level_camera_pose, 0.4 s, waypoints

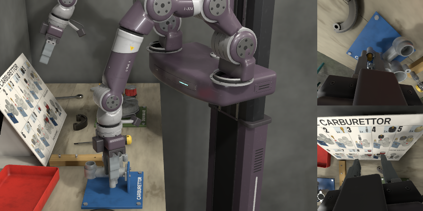R -394 466 1549, -41 91 -9, -20 0 98, 51. L -129 672 1126, 1 100 0, -48 0 88, 19. Base. Camera 1583, 0 39 92, 100 0 0
R401616637459591491480500598051 L468668531501600500452500588019 B500500500

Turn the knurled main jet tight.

L468668532501600501412501547000
